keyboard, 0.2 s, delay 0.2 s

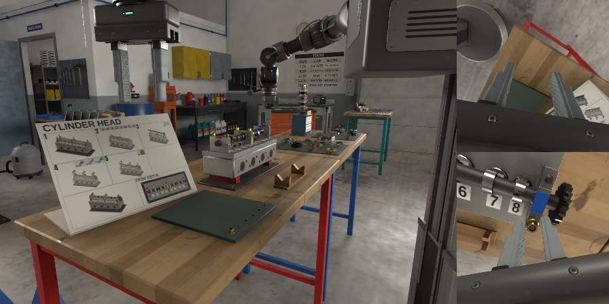R 179 152 1351, 0 100 0, 0 0 100, 22. L -129 8 453, 0 100 -1, -97 0 23, 48. Base. Camera 343, 0 21 98, 100 0 0

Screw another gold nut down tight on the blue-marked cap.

R> w1 q7
